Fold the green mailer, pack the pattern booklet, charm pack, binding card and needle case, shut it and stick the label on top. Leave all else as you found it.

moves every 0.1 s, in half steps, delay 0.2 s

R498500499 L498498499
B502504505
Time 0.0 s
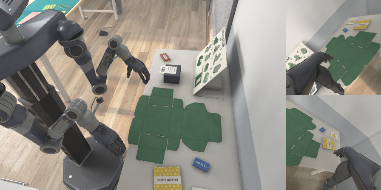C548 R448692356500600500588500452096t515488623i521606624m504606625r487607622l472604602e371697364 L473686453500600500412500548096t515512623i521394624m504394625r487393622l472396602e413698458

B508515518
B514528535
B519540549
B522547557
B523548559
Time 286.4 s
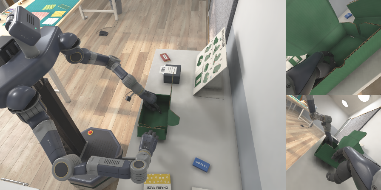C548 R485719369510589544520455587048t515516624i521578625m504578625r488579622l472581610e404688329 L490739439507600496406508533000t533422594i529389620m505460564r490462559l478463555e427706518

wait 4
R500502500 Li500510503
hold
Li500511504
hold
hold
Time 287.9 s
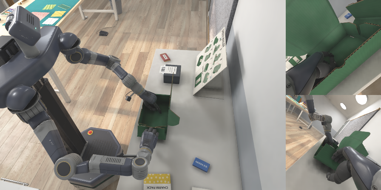C548 R486721377511587548519451585047t515516624i521578625m504578625r488579622l472581610e404691331 L490739439507600496406508533000t533422594i529390622m505460564r490462559l478463555e427706518

R511496544513500499500
R510500546511500499500e507508514
R511504544i500501500 Li500511503
R510506542
R509510546494500500500
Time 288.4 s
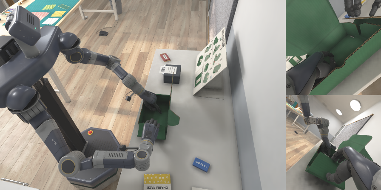C548 R489719391513581557518442579050t515513624i521578625m504578625r488579622l472581610e406694336 L490739439507600496406508533000t533422594i529390621m505460564r490462559l478463555e427706518

R509516552487498503500t500507500
R510520554478498505500t500512500
R510522554476500506500t501519500
R508520541486500505500t501523500
R503518526499498502500t501528499 Li503512504
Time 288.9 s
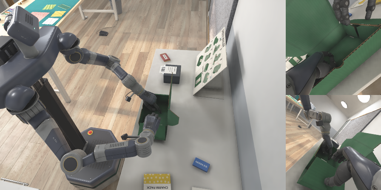C548 R490719398510591540521458589065t514499624i521578625m504578625r488579622l472581610e410689337 L490739438507600496406508533000t533422594i527389621m505460564r490462559l478463555e427706518

Rt501531498
R502518517t502534497 Lt499499500
Rt502536496 Li503513504
Rt502537495
Rt503537495 Li504513504
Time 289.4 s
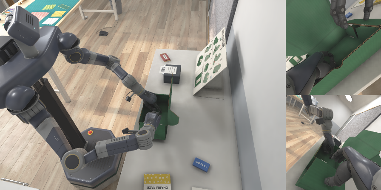C548 R490719399509593537521462590060t514503624i521578625m504578625r488579622l472581610e411688337 L490739439507600497406508532000t532422594i527389621m505460564r490462559l478463555e427706518

Rt503536494 Li504514504
Rt503535494
R503522521 Lt500501500
Rt503520496
Rt502506500 Li503514504
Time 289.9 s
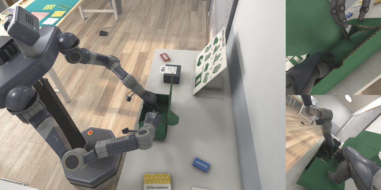C548 R491718400509592538521461590035t514529621i521578625m504578625r488579622l472581610e412688337 L491739439507600496406508532000t532421594i528389621m505460564r490462559l478463555e427706518

Rt501495504
Rt501487506 Li502515504
Rt500482506
Rt500477507
Rt500472506
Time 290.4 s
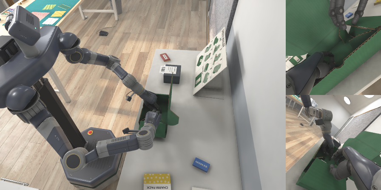C548 R491718402509591541520458589022t516541619i521578625m504578625r488579622l472581610e411689338 L491739439507600496406508532000t532422594i530390621m505460564r490462559l478463555e427706518

Rt500468506 Li501515505
Rt500465505
Rt501462504
Rt501460503
Rt501459502
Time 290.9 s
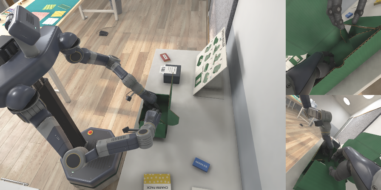C548 R491717403510591541520458588029t516535621i521578625m504578625r488579622l472581610e412689338 L491739439507600496406508532000t532422594i530389621m505460564r490462559l478463555e427706518

Rt502460501i500499500l500499500 Li500515504
R498532485t502452497i500508500m500508500r500508500l500508500
R495528472t503444492i500516500m500516500r500516500l500512498e490502489 Li500516504
R496502468t503467491l501510498 Li500516505
R495486465t501488495l500506498 Li501516504
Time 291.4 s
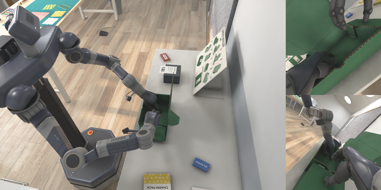C548 R490720400509591540520459589087t518484621i521586625m504586625r488587622l472589609e411689337 L491739439507600496406508532000t532422594i529390621m505460564r490462559l478463555e427706518

R493478463504500499500t497514505
R494472461511500499500t496523507 Li501515504
R495466457516500496500t497523506
R495464457520502495500t498514503
R493476457524502496500
